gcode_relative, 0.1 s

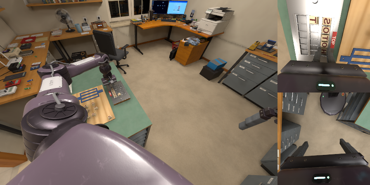R 387 -217 380, 0 0 -100, 0 100 0, 110. L 438 565 51, 0 0 -100, -89 46 0, 18. Base. Head 35 50. Camera 118 46 662, 52 37 -77, 57 -82 0

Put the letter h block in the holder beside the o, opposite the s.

T2 G91 G1 X0.5 Y0.0 Z-0.7 A0.0 B0.0 C0.0 S33.0
